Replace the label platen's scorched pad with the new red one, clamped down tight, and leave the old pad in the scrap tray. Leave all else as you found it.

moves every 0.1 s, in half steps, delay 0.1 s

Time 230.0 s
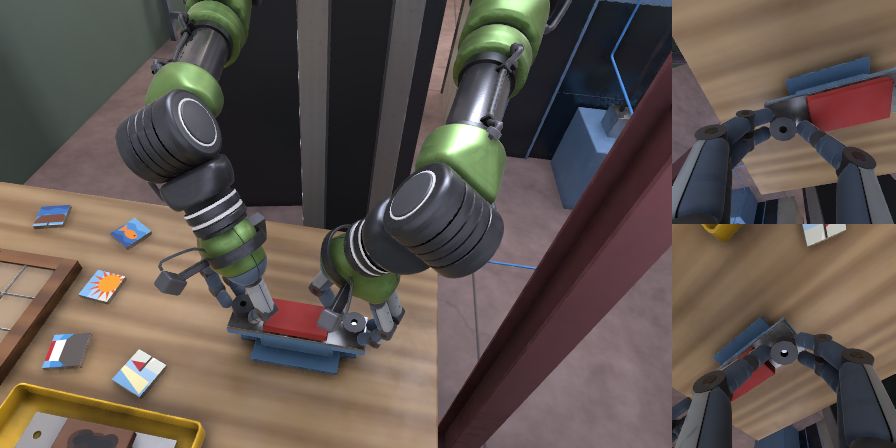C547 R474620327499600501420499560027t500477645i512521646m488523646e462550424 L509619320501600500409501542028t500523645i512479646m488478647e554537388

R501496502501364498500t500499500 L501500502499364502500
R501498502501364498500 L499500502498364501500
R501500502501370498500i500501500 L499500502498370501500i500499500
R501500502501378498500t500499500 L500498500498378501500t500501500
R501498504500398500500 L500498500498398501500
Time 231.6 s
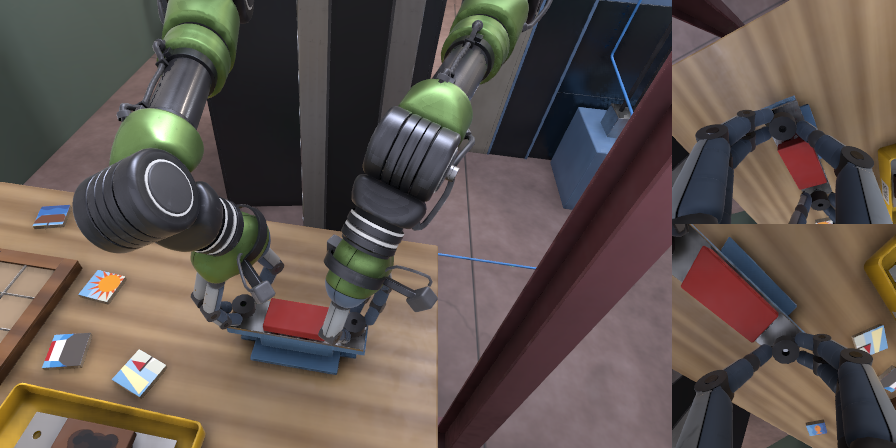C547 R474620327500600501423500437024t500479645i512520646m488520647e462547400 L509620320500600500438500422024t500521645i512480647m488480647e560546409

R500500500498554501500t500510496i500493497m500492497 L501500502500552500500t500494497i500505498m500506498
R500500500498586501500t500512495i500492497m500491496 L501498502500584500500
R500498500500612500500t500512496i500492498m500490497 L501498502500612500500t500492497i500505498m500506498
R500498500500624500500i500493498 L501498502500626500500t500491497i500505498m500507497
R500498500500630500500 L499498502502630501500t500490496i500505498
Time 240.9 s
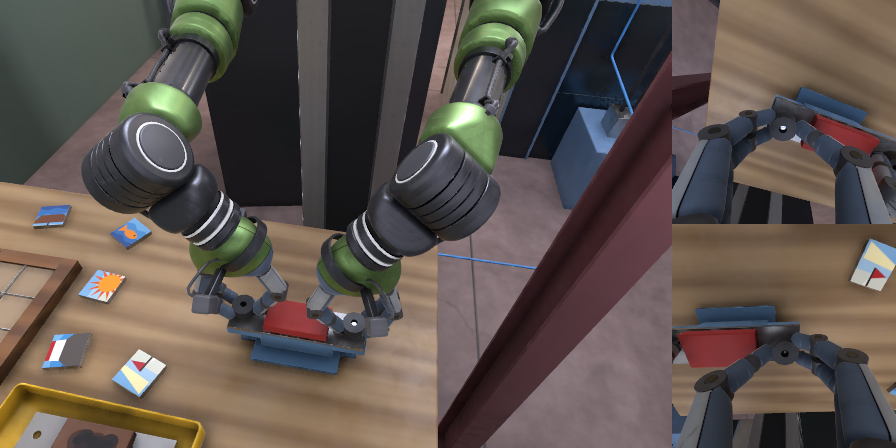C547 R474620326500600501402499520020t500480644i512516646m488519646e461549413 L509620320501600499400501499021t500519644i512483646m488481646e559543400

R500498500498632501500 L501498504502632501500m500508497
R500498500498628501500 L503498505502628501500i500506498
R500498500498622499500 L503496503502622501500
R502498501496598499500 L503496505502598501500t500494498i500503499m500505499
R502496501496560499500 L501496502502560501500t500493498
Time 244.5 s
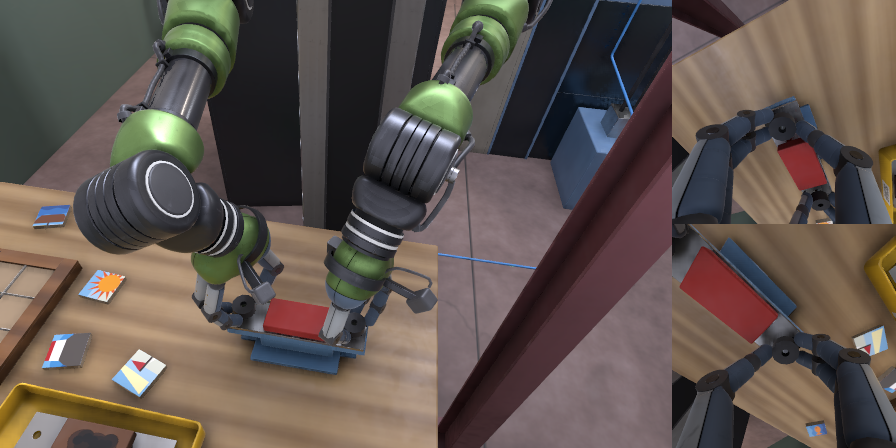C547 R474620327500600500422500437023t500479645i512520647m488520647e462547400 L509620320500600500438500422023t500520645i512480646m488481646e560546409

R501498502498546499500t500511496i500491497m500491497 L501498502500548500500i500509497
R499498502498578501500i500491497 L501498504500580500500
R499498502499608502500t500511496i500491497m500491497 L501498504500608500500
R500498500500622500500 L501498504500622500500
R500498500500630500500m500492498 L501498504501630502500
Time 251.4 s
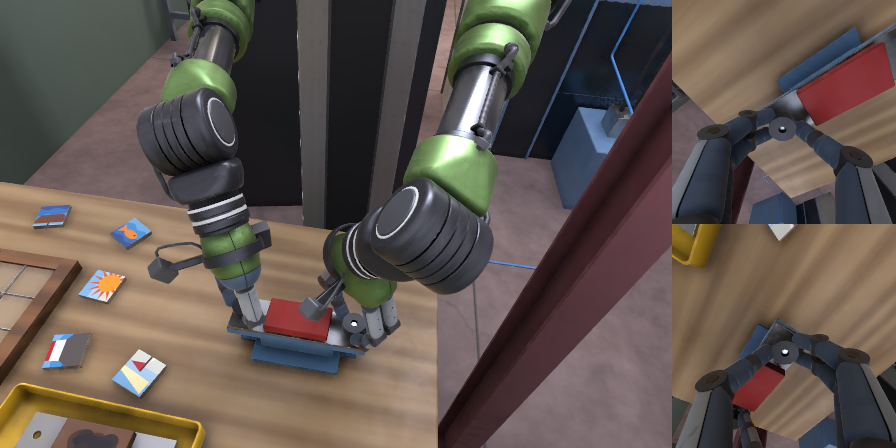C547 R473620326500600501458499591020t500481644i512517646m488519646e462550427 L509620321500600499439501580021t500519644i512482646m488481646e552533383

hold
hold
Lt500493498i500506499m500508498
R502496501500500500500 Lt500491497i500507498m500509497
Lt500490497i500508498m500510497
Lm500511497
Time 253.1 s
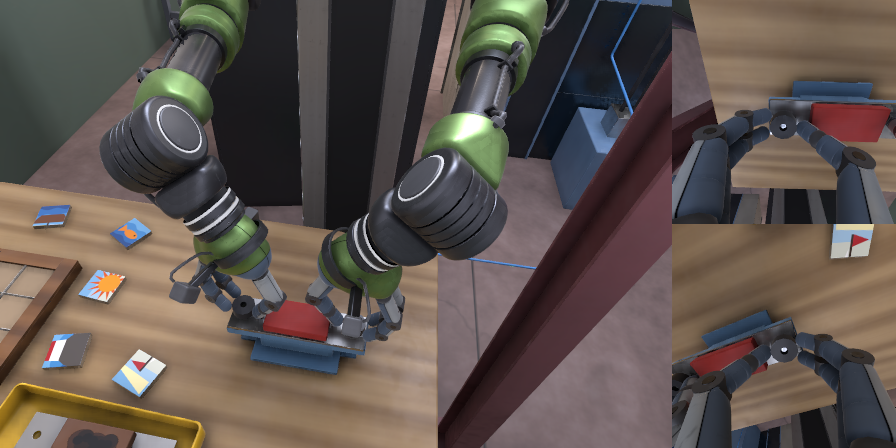C547 R474619327499600500406499534027t500477645i512521646m488522647e462550418 L509619320501600500401501513028t500522645i512478646m488477647e557541396

R501500504501370498500 L500502500498370501500
R501500504502378501500t500499500i500501500m500501500 L499500502498378501500
R501500504502398501500 L499498502498398501500
R501500502502434501500t500498501i500502501 L499498502498434501500t500501501
L498498499498468501500
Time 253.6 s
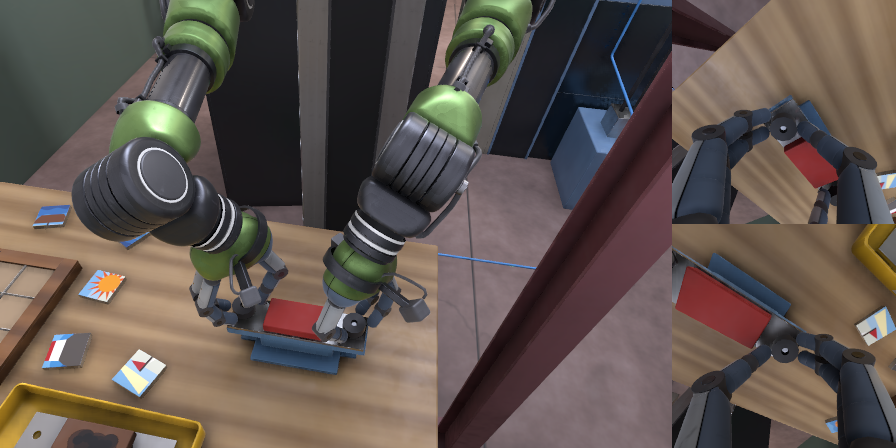C547 R474620327500600499416499446028t500477645i512522646m488523647e461547403 L509620320501600500429501429029t500523645i512477646m488477647e560546408

L499500502i500499501
hold
R501498502500500500500 Li500499500
Rt500503500i500497500m500498500 Lt500497500i500503500m500503500
Rt500505500i500494500m500495500 Lt500494500i500506500m500505500
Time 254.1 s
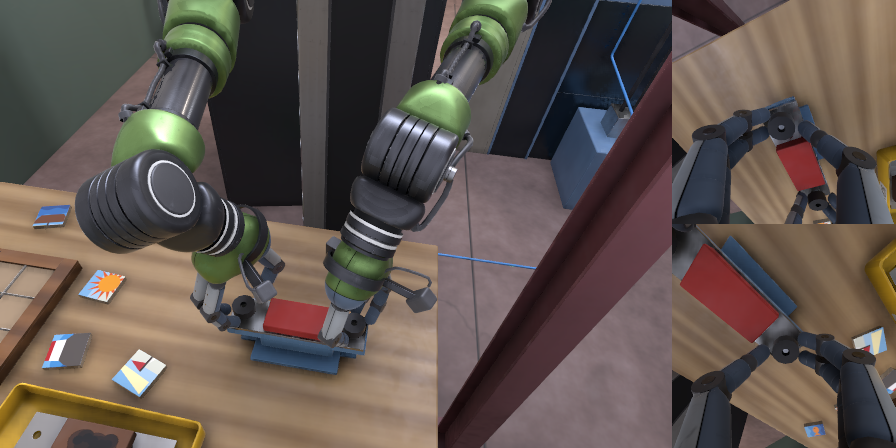C547 R474620327500600500424500435031t500475646i512524647m488523647e462547400 L509620320500600499440500420031t500524646i512477647m488477647e559546409

R501498502500502500500t500505500 L503498503500502500500i500505500m500505500
R499498502500504500500t500502500i500498500m500498500 L503498503500504500500t500498500i500501500m500501500
R501498502500508500500t500503499i500497499m500499499 L501498502500508500500t500495498i500504499m500504499
R501500502500512500500t500507497i500494497m500496498 L501500502500512500500t500490496i500507497m500507497
R501500502500520500500t500511495i500491496m500493497 L501500502500520500500t500488495i500509497m500509497
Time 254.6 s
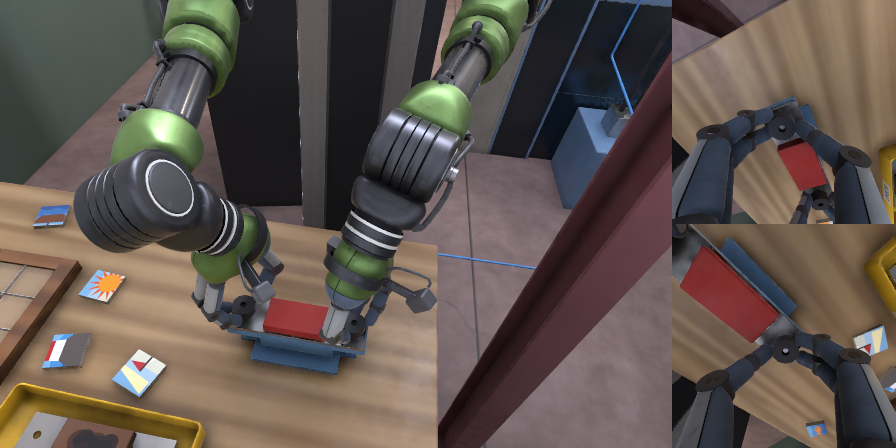C547 R474620327500600500422500437023t500480646i512520647m488520646e462547401 L509620320500600500437500422023t500520646i512480647m488481647e560546409

R500498500500546500500t500510496i500491497m500493498 L501498504500546500500i500509496
R500498500500578500500t500510496i500491497m500492498 L501498504502578501500t500487495i500511496m500509497
R500498500499606502500t500508498i500492498m500494499 L503498505502606501500i500510497
R500498500498622501500t500510497i500492498 L501498504500624500500
R500498500498630499500t500512496i500491497m500493498 L501498504499630502500
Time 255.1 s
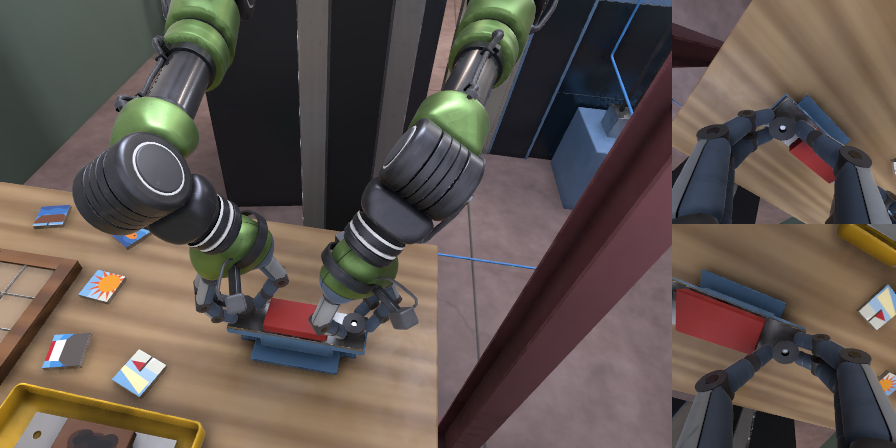C547 R474620327499600501402499479021t500480645i512519646m488518646e461548406 L509620320501600500409501458021t500519645i512481646m488483646e560545406

R500498500498632499500 L501498504499634502500
R500498500498634499500 L501498504502634501500
R500498500498632499500 L501498504502634501500
R500498500498630501500 L503496505502628501500
R498498499498624501500 L503496505502622501500
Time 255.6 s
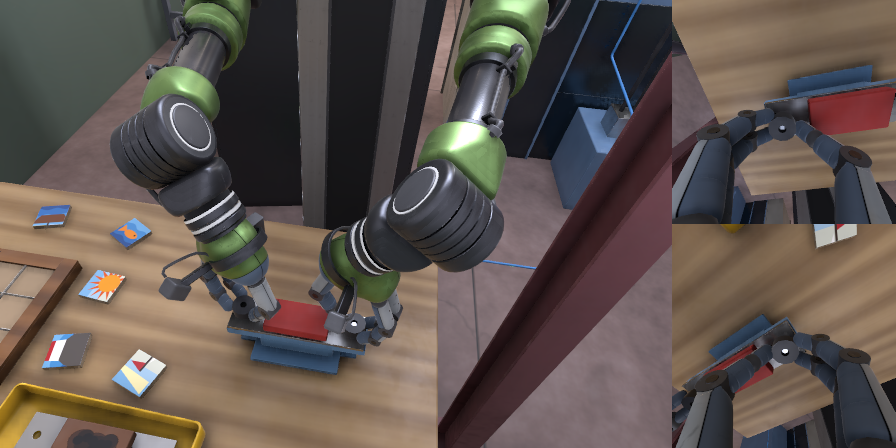C547 R474620326500600501426499568020t500480645i512519646m488518646e462550422 L509620321501600499414501551020t500519645i512481646m488482646e555539391

R500496500496604501500 L503496505502604499500
R500496500496566501500 L501496504502568499500
Rt500511496i500492498m500494498
R500498500498510499500t500509497i500492498m500495498 L501496504502510501500
Rt500509497m500494498
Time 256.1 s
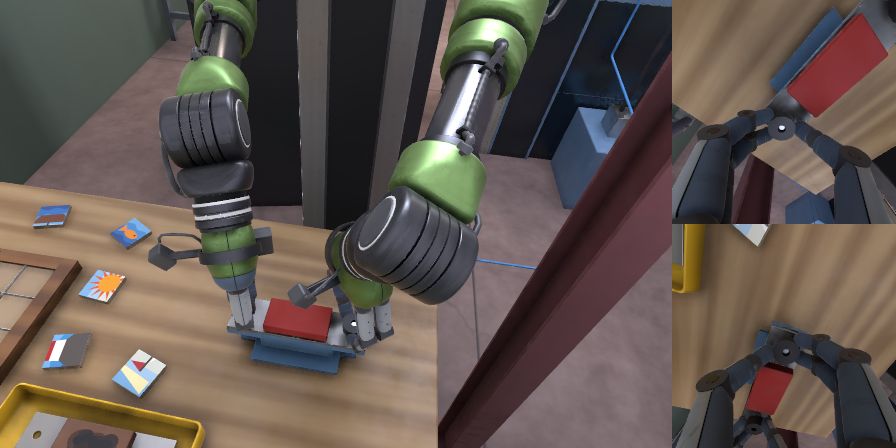C547 R473620326500600500474500597021t500481645i512519646m488518646e462550428 L509620321500600500454500589020t500518645i512481646m488482646e549529379

Rt500510497i500490497m500492498
Rt500509497i500491497m500492498 Lt500490497i500510497m500508498
R499498502499494502500t500504499i500496499m500497499 L501496502500494500500t500496499i500504499m500503499
R501498502499486502500t500499500i500501500m500501500 L501496502500486500500t500501500i500499500m500499500
R501498502499458502500t500498500i500502500m500502500 L501496502500458500500t500502500i500498500m500498500
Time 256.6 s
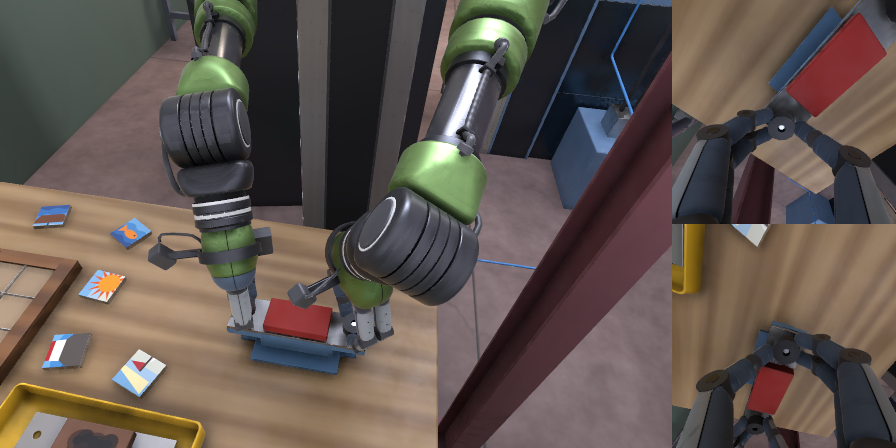C547 R473620326500600500474500597021t500481645i512520647m488519646e462550429 L509620321500600500454500589022t500519645i512480647m488481646e548529378

R501498504502424501500t500497500i500503500m500503500 L501496502498426499500t500503500i500497500m500497500
R501496504502394501500 L502494501498396499500
R503494503501376498500 L500494500500378500500
R504494501499368498500 L500496500499368502500t500501500
R504494501499364498500 L501498502499366502500t500502500m500499500
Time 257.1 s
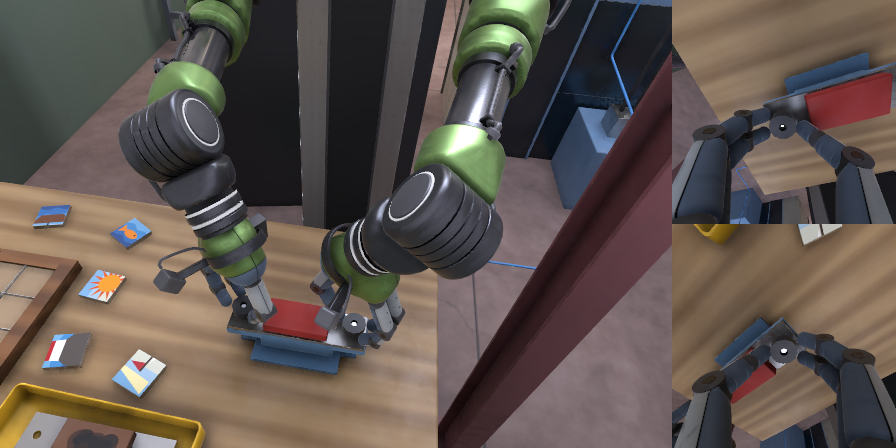C547 R473620327499600501422499563028t500477645i512523647m488522646e462550424 L509619320501600500411501545028t500522645i512477647m488478647e554537388

R501496502500364500500t500500499 L501500502498364501500
R501498502500364500500 L501502502498364501500t500502500
R501500502500368500500t500499500 L500502500498368501500
R501500502502376499500m500501500 L500502500498376501500
R501500502502392499500t500499501 L498498499498392501500
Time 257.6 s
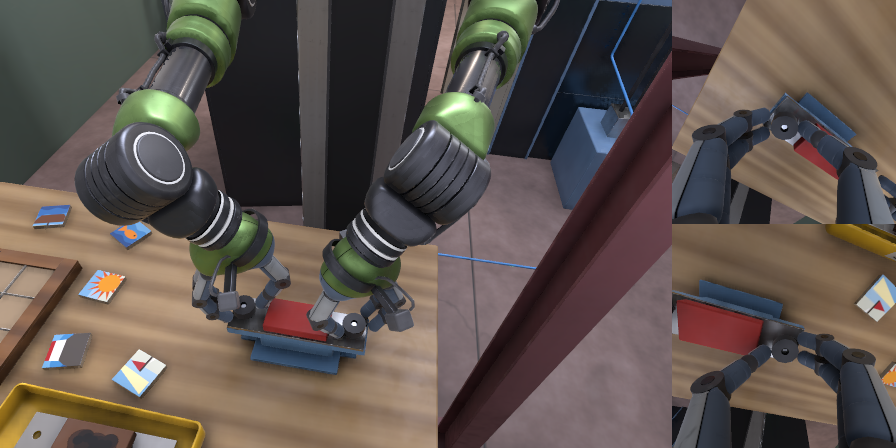C547 R474620327499600499404499471028t500477644i512523647m488522646e461549409 L509620320501600500413501451031t500524645i512477647m488477647e560545405

R501500504502426499500 L498498501498426501500
hold
Rt500499500
hold
hold
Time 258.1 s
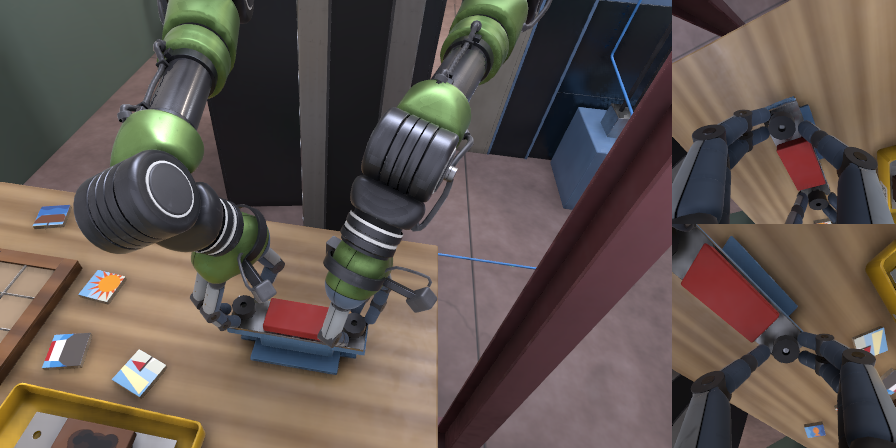C547 R474620327500600500424500435030t500476645i512523647m488523646e462547401 L509620320500600500440500420031t500524645i512477647m488477647e560546409

R502498501i500499500 Li500501500m500501500
Rt500504500i500495500m500496500 L502500501t500496500i500505500m500505500
R502498501499502502500 L502500501500502500500
R499498502499504502500t500504500i500495500m500496500 L502500501500504500500t500496500i500505500m500505500
R501498502500508500500t500504500m500501500 L501498502500508500500t500501500i500501500m500501500
R501500502500514500500t500502499i500497499m500498499 L501498502500514500500t500497499i500503499m500503499
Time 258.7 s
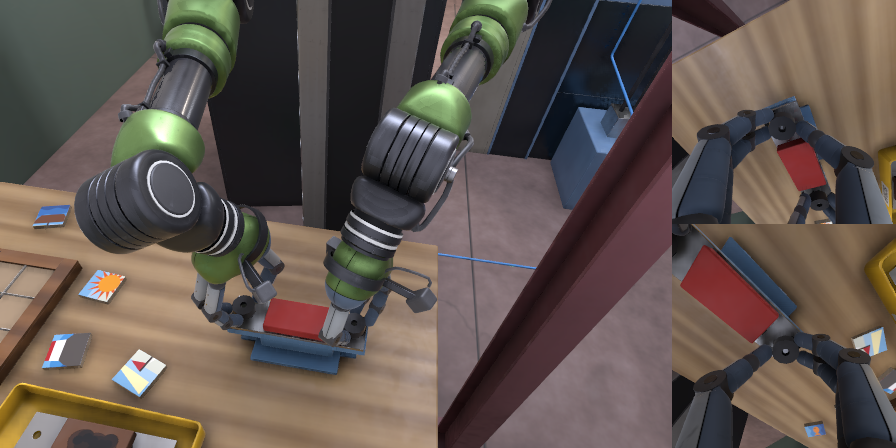C547 R474620327500600500424500435024t500479645i512519647m488521647e462547400 L509620320500600500439500421024t500521645i512481647m488480647e560546409

R501500502500524500500t500507497i500494497m500494498 L501498502500524500500t500493498i500506498m500507498
R500500500500554500500t500511496i500490496m500489497 L501500502500554500500t500488496i500509497m500510497
R502498501500584500500t500508497i500492497m500491497 L501500502500584500500t500492497i500507497m500507497
R502498501500610500500t500509497 L501498504500610500500t500492498i500507498m500508498
R502498501498624499500t500510497i500492498m500491498 L501498504502624501500t500490497i500507498m500509498
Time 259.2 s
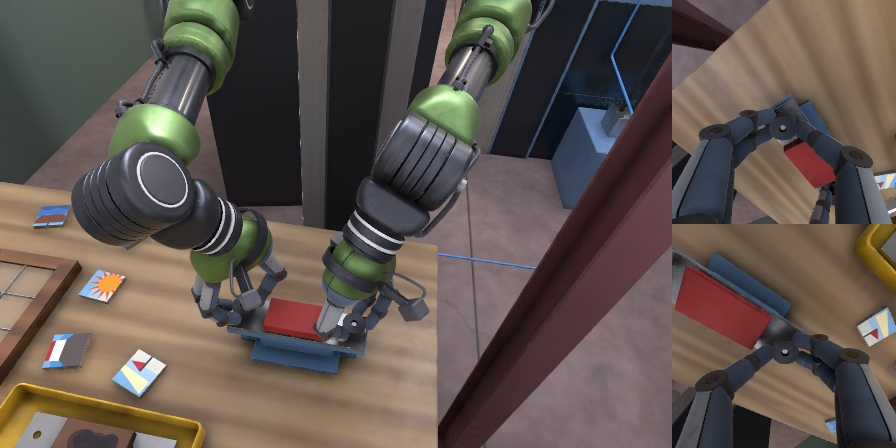C547 R474620327500600500409500458020t500481644i512517646m488519646e461548404 L509620320501600500420501440021t500520645i512483646m488482646e560546407

R500498500498630499500 L501498504501630502500t500489496i500508497m500509497
R500498500498632499500 L501498504501634502500t500489496
R500498500498632499500m500491497 L501498504501634502500t500491497i500506498m500507497
R500498500498632499500t500509497i500493498m500492498 L501498504502632501500t500492498m500506498
R500498500498628501500t500507498i500495498m500494498 L501498504502628501500
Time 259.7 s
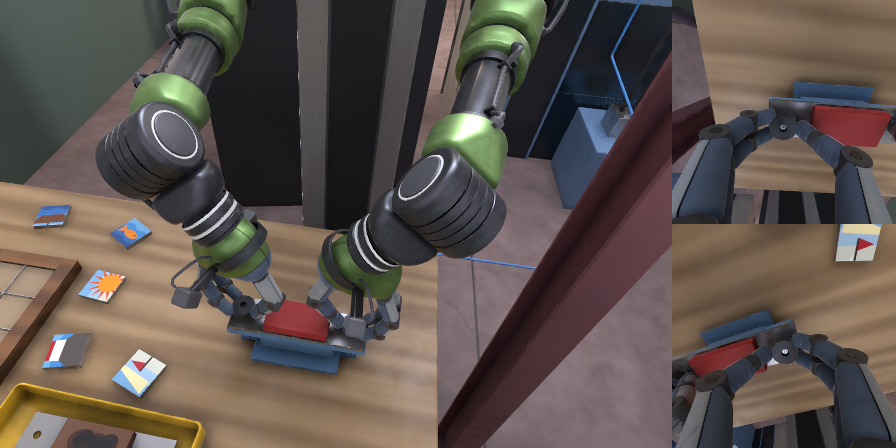C547 R474620326500600501412499548020t500481644i512517646m488519646e462550420 L509620320501600499404501528020t500520645i512483646m488482646e556540393

R500498500498622501500 L501498504502622501500
R502498499496596499500 L501498504502598501500
R502498499496558499500 L501496504502560501500
hold
Ri500493498m500492498 L501498504
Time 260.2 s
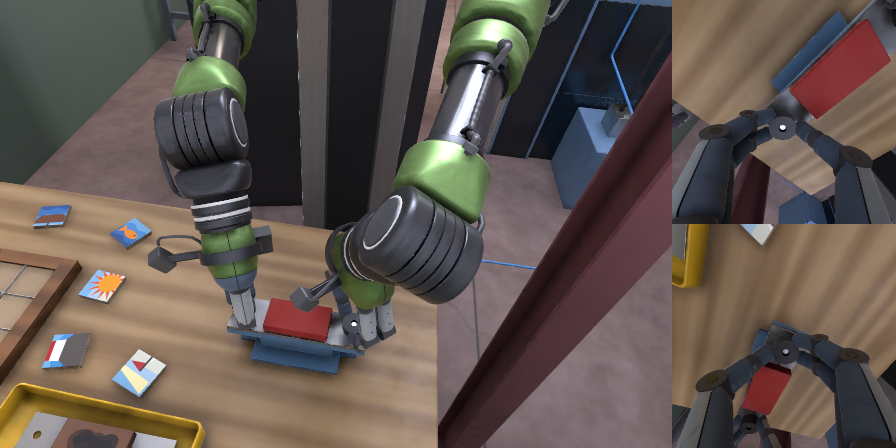C547 R473620326500600500471500596020t500481644i512518646m488520646e462550428 L509620321500600500452500588021t500519645i512482646m488481646e549529378

R502498501500502500500t500508497i500491497m500490497 Lt500492497i500508497m500509497
Rt500509497i500490497m500489497 Lt500491497i500509497m500511497
Lt500489496i500510497m500512496
R502498501500498500500t500507498i500493498m500492498 Lt500492497i500508497m500509497
R502498501500494500500t500502499i500498499m500497499 L501498502498492499500t500497499i500503499m500503499
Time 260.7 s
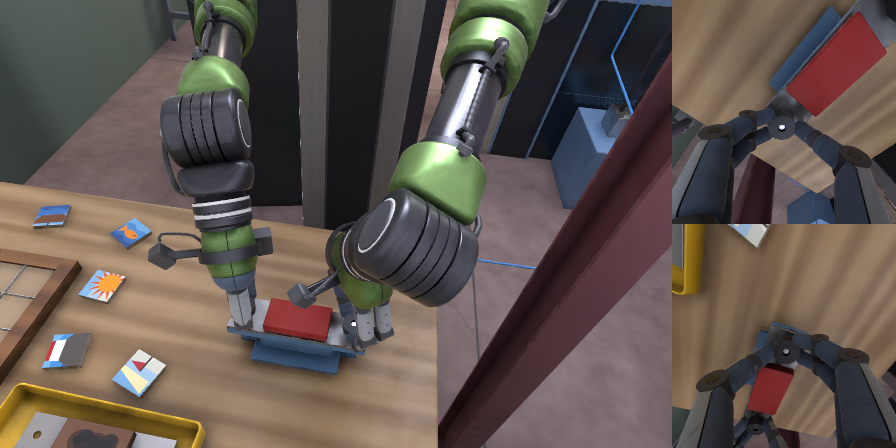C547 R473620326500600500475500597020t500482644i512518646m488520646e462550428 L509620321500600500455500590020t500518645i512482646m488481647e548529378

R501498502500482500500t500499500i500501500m500501500 L501496502498482499500t500501500i500499500m500499500
R501498502500452500500t500498500i500502500m500502500 L501496502498450499500t500503500i500498500m500498500
R501498504502418501500t500497500i500503500m500503500 L502496501500418500500t500504500i500497500m500497500
R503496503500390500500 L502496501500388500500i500497500
R505494504501374498500m500501500 L502494501499374502500
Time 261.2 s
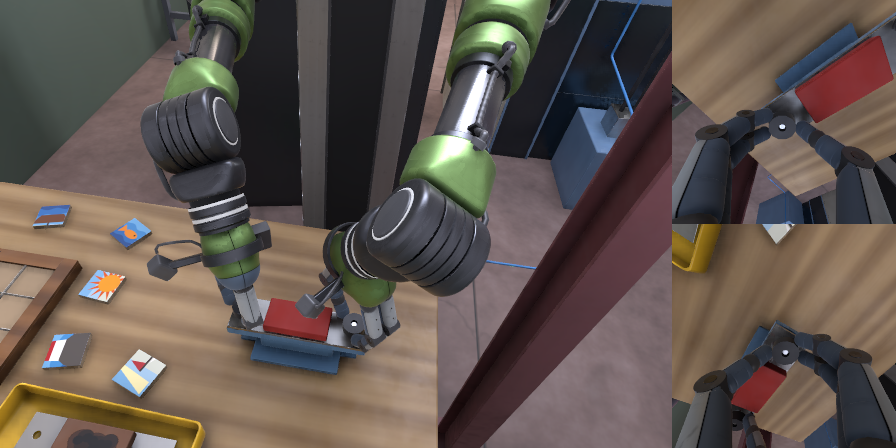C547 R473620326499600501447499585026t500478645i512521647m488523647e462550427 L509620321501600500431501572027t500522645i512479647m488478647e551533382

R505494504501368498500 L499494502498366501500i500498500
R503494503501364498500i500501500 L499496502498364501500
R501496502501364498500t500499500i500501500 L500500500498364501500
R499498502501364498500i500501500 L500502500498364501500t500501501
R499500502501370498500i500501500 L500502500498370501500
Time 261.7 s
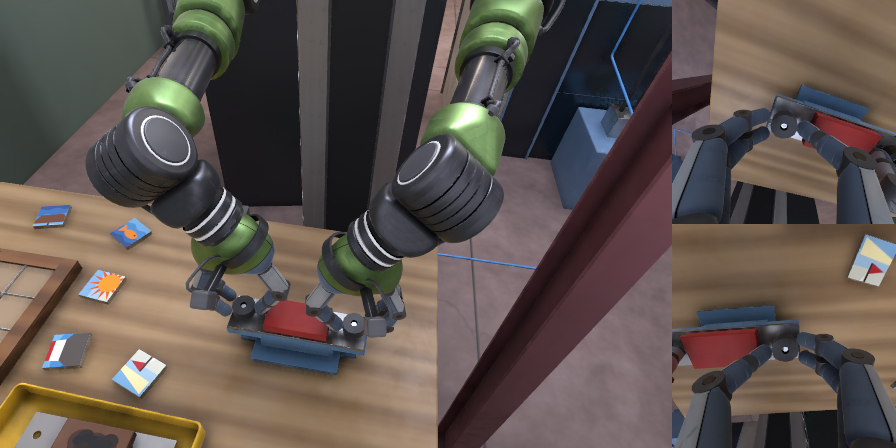C547 R474619327499600500400499505028t500478645i512522647m488523647e461550415 L509620320501600500401501484030t500523645i512477647m488477647e558543399

R501502502500376500500t500499501 L500500500498378501500
R503500503502396501500t500499501 L500498500497398503500
R503500503502434501500t500499501 L499498502497434503500
Rt500499500
hold
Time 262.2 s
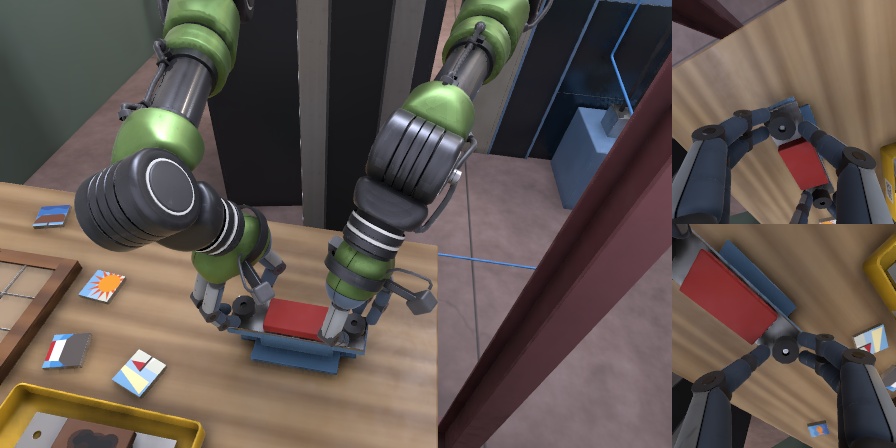C547 R474620327500600500423500436030t500476646i512523647m488523647e462547401 L509620320500600500438500422031t500524646i512477647m488477647e560546409

R499498502500498500500 L499498502
hold
hold
R501498502500502500500t500502500i500497500m500497500 Lt500497500i500502500m500503500
R501498502500504500500t500505500i500495500m500495500 L501500502500502500500t500494500i500505500m500505500
R501498502500506500500i500495500m500495500 L501500502500504500500m500505500
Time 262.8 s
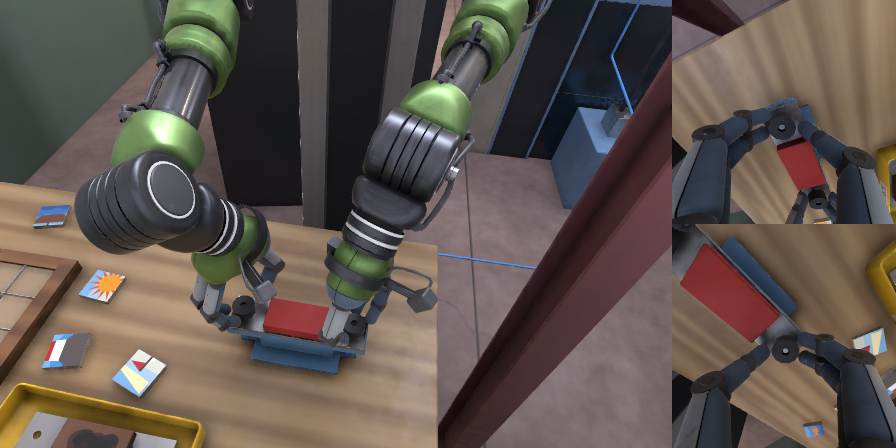C547 R474620327500600500424500435030t500476645i512523647m488523647e462547400 L509620320500600500439500420030t500524646i512477647m488477647e560546409

R501498502500508500500t500505500i500496500m500496500 L501500502500508500500i500505500m500504500
R501500502500512500500t500502499i500497499m500498499 L501498502501514498500t500496498i500502499m500503499
R501500502500522500500t500506498i500494498m500494498 L501500502500524500500t500491496i500506497m500507497
R500500500499552502500t500511495i500490496m500491496 L501500504500552500500t500489495i500508497m500508497
R500498500499586502500m500491497 L501498504500584500500t500488495i500509497m500508497
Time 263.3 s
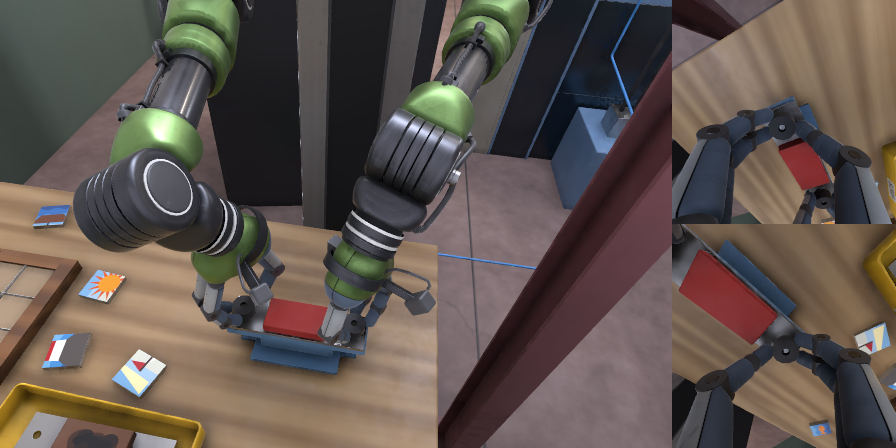C547 R474620327500600500420500440022t500480645i512520647m488519647e461547401 L509620320500600500434500425022t500520645i512480646m488481647e560546409

R502498501498612499500t500512496i500490497m500490497 L501498504500610500500
R502498501498624499500m500491498 L501498504500624500500
R500498500498630499500 L501498504502630501500
R500498500498632499500t500509497i500493498m500494498 L501498504502634501500
R500498500498632499500 L503496505502634501500
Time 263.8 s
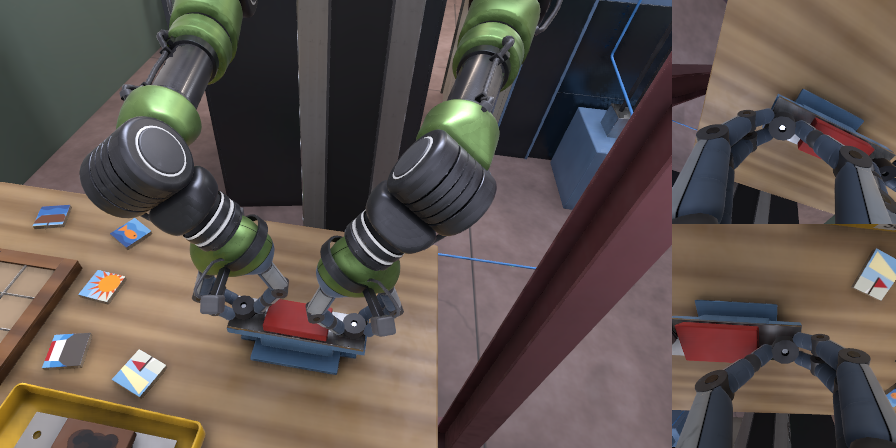C547 R474620326499600501401499511020t500480645i512518646m488517646e461549413 L509620320501600499401501489021t500519645i512481646m488482646e558543400

R500498500498632499500t500511497i500492498m500493498 L503496505502634501500
R500498500498626499500t500512496i500491497m500492497 L503496505502628501500
R500498500498622501500 L503496505504622501500
R500498500496596501500t500511496i500492497 L503496505504598501500
R501496498496560501500t500510497i500493498m500494498 L503496505502560499500
